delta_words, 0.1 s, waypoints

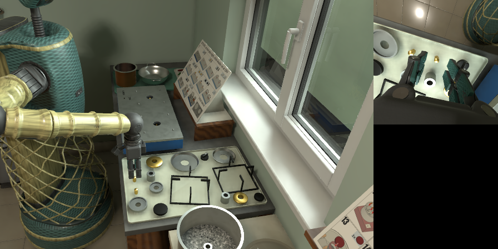R -167 933 1002, 0 100 0, -22 0 98, 48. Base. Camera 1006, 3 57 82, 100 -5 0

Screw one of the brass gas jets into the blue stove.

R left 1 down 1 near 2 close 1 B500500500
